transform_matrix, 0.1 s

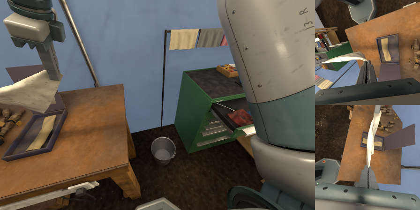R 529 215 428, 19 34 -92, 98 1 21, 2. L 539 500 418, 22 -47 -86, 11 88 -46, 3. Base. Head -15 42. Camera 135 -18 592, 71 -19 -67, -26 -97 0
right matrix: -0.076 0.978 0.195 0.529 0.941 0.005 0.339 0.215 0.331 0.209 -0.920 0.428; gripper: 0.002
left matrix: -0.970 0.107 0.219 0.539 -0.009 0.883 -0.469 0.500 -0.243 -0.457 -0.855 0.418; gripper: 0.003
base: 0.000 0.000 0.000
head: -0.261 0.734

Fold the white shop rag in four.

right matrix: -0.070 0.978 0.195 0.531 0.942 0.000 0.335 0.214 0.328 0.208 -0.922 0.428; gripper: 0.000
left matrix: -0.968 0.125 0.216 0.539 0.006 0.877 -0.480 0.500 -0.249 -0.463 -0.851 0.416; gripper: 0.030
head: -0.259 0.734
